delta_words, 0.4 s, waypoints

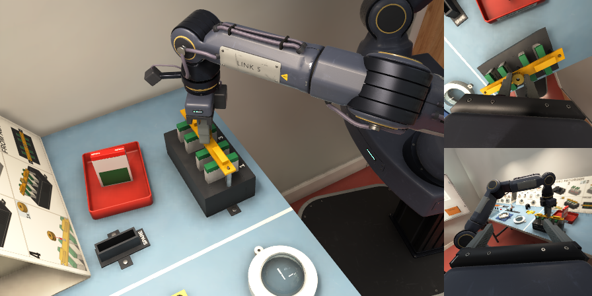R 243 418 875, -36 15 -92, -92 13 38, 110. L -53 620 619, 0 100 0, 10 0 99, 25. Camera 1603, -2 73 68, 100 3 0

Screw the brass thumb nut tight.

R near 1 L right 0 tipaway 0 open 15
